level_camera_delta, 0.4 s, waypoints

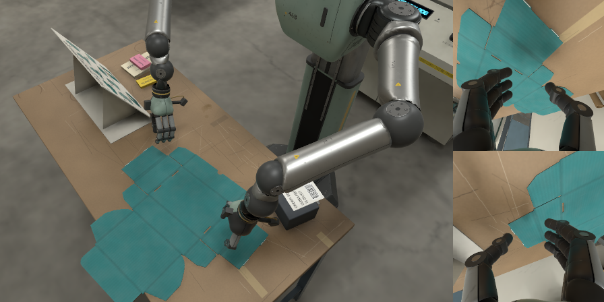R -232 965 826, -12 92 -37, 53 -25 -81, 55, tips 0 -37 145, 23 35 147, 0 36 147, -23 36 147. L 16 929 441, -29 95 14, -14 10 -98, 56, tips 0 38 145, 23 -36 147, 0 -36 147, -23 -36 147. Base. Camera 1053, 1 79 61, 100 -1 0

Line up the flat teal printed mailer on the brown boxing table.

R464508410496480506501t500499500i500501500m500501500r500501500 L472525489508453500501t500499500i500500500m500500500r500500500 B500500500
